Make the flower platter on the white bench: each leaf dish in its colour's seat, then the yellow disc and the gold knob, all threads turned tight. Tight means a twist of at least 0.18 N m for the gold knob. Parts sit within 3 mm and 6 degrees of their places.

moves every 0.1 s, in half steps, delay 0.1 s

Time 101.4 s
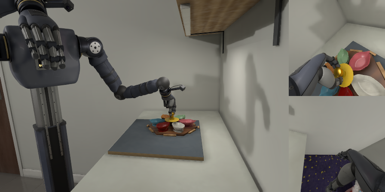C511 R441498365500600499564500423096t515488623i521606624m504606625r487607622l472604602e352480361 L533580523500600500461500408031t515475624i524431626m506427625r490460566l479461560e453547545

L497502503500574500500t501491498i499505499m500504499
L497502503498594501500t500493498m500501499r500500497l501499497
L497500503497606499500t500491498m500501500r500500497e482444588
L497502503497614499500t500490498i500505499m500502500l500500498
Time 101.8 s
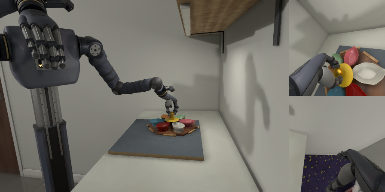C511 R441498365500600499564500423096t515488623i521606624m504606625r487607622l472604602e352480361 L533580523499600500423500436028t516473624i523432625m506430624r490460563l479461556e447542559

L497502503497616499500t500489497i500506498m500503499r500500497l500500498
L497502503497612499500t500488497l500500498
L498502501497606499500t501487497i499508499m500505499r500500497l500499498
L498500501497592499500l500499498
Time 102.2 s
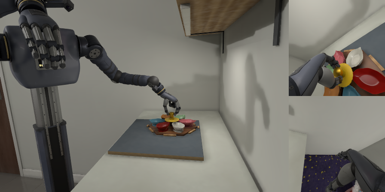C511 R441498365500600499564500423096t515488623i521606624m504606625r487607622l472604602e352480361 L532580523499600500403499523027t515473624i524432625m506430624r491460559l479460553e442524579

L498500501497576499500r499499498
L498502501499566498500i499507498m500504499l500499499
L498502501500564500500e565466485
L500500500500564500500t500486496r500499499l500499499e545520471
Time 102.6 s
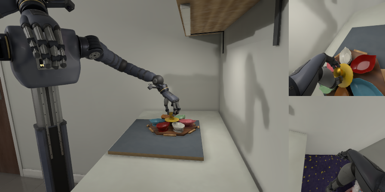C511 R441498366500600499564499423096t515488623i521606624m504606625r487607622l472604602e352480361 L532580523500600500429500571026t516473624i524432625m506431625r490459557l478459551e451505586

L499500498500566500500e535552459
L496502495499570498500
L494502496500586500500t498487496r500498499
L494502496500604500500
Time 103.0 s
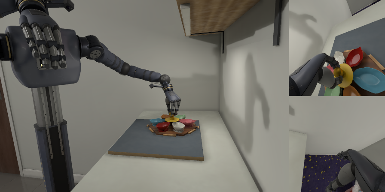C511 R441498366500600499564499423096t515488623i521606624m504606625r487607622l472604602e351481361 L533580523500600500472500596026t516473624i524432625m506431624r490458556l478458551e455511582

L492500496499608503500
L491500497499602503500
L491500497500598500500
L489498497502598499500
